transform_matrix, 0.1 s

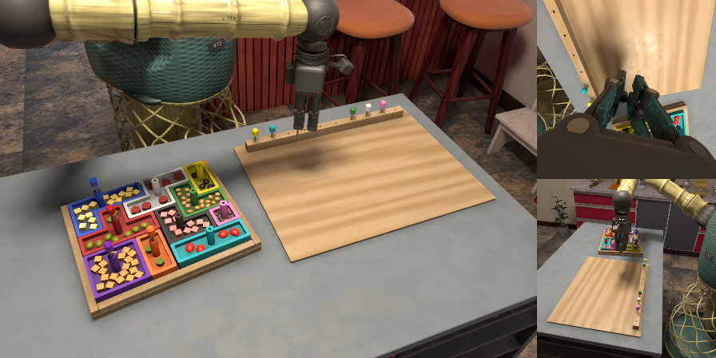R 644 -134 170, 0 1 -100, 58 -82 -1, 14. Base. Camera 1127 -778 748, -49 53 -69, 73 69 2
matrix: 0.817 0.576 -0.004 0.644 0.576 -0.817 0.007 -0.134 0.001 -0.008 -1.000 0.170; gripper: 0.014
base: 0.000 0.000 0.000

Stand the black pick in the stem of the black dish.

matrix: 0.820 0.573 -0.007 0.635 0.573 -0.820 -0.003 -0.202 -0.008 -0.001 -1.000 0.169; gripper: 0.006
